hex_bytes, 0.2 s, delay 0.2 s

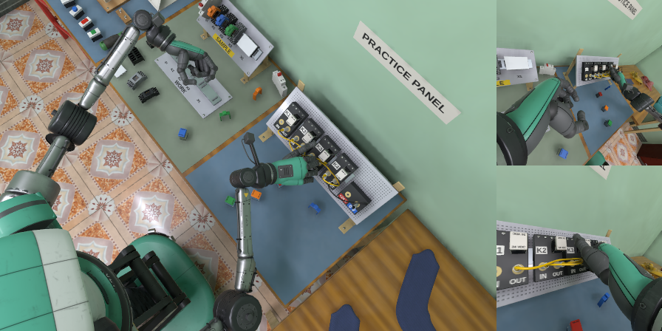R 159 997 331, 43 82 37, 89 -44 -6, 0, tips 65 96 80, 23 53 79, 5 55 83, -12 51 79, -29 49 69. L -133 883 519, 23 48 -85, -90 -23 -38, 12, tips 18 -28 106, 18 -66 108, 6 -44 74, -10 -40 66, -22 -39 60. Base. Camera 1125, 0 95 30, 100 0 0

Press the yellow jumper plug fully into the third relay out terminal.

800800800800800800FFF8008008008008008008008008008008008008008008007FB8017F8800800800E05800800800800800800800800800800800800800800800800800800
